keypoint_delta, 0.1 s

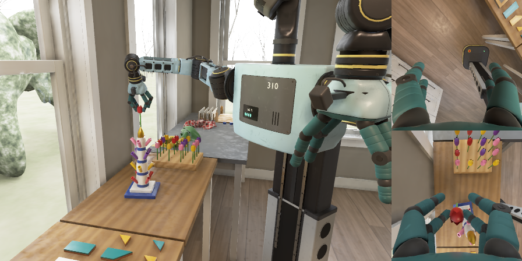R -259 228 1262, 8 94 34, 98 0 -22, 40, tips 19 -28 131, 19 28 131, -19 18 132, -19 -19 132. L 216 155 358, 0 100 0, -53 0 85, 112, tips 19 66 131, 19 -66 131, -19 -66 131, -19 66 131. Base. Camera 604, 0 26 97, 100 -1 0

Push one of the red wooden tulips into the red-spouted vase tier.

R469521440495500499504500497t500500499i500500500m500483494r500515495 L500500500499500500499500500 B500500500
